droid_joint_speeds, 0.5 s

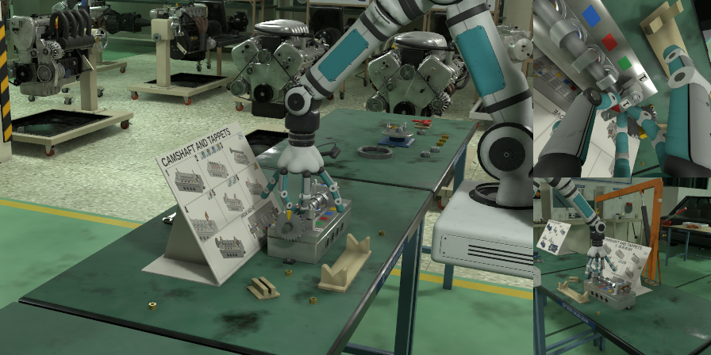R joints 3 19 118 0 43 -95, 515 -27 122, 0 0 -100, -3 100 0, 16, tips 0 -17 146, 89 -28 145, 10 12 146, -9 12 146, -100 -32 140. Torso joints 658. Base. Camera -54 1502 674, 38 -88 -29, -92 -40 3

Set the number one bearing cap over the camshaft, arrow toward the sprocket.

[0.00, 0.00, 0.00, 0.00, 0.01, -0.01, 0.89, 0.000, -0.056, 0.038, 0.000, 0.000, 0.000, -0.006, 0.041, 0.017, 0.006, 0.041, 0.018, 0.000, 0.000, 0.000, 0.000, 0.000, 0.000, 0.000]
